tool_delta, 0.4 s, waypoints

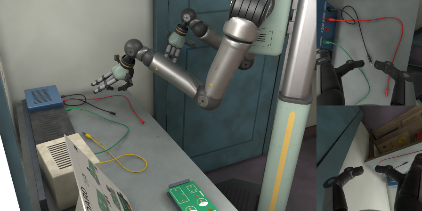R 45 513 1513, -41 91 7, -5 6 -100, 24, tips 0 -22 129, 23 103 129, 0 20 131, -23 102 129. L -190 578 1288, -40 88 24, 84 25 48, 21, tips 0 20 129, 23 -99 132, 0 -18 130, -23 -101 131. Base. Camera 691, 0 45 89, 100 0 0

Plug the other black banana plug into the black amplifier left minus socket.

R500500500500500500499t500500500i500500500m500501500r500500500 L485501552494472451501t500500500i500496496m500500500r500498498 B500500500
